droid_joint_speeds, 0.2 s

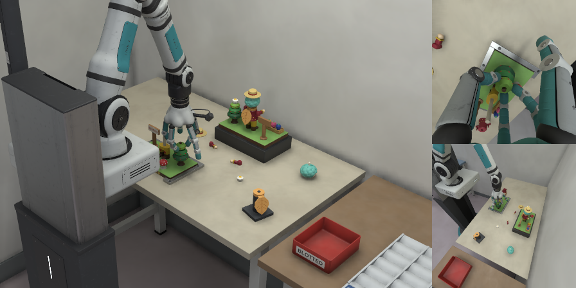R joints -11 20 134 0 25 -143, 421 73 93, 0 0 -100, -90 43 0, 29, tips 0 -23 145, 89 -29 145, 13 18 146, -13 18 146, -90 -29 145. Torso joints 710. Base. Camera -848 -1222 1176, 64 57 -51, 67 -74 2

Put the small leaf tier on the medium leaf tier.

[0.00, 0.02, 0.00, 0.00, -0.02, 0.00, 0.91, 0.000, 0.000, 0.000, 0.000, 0.000, 0.000, 0.000, 0.000, 0.000, 0.000, 0.000, 0.000, 0.000, 0.000, 0.000, 0.000, 0.000, 0.000, 0.00]
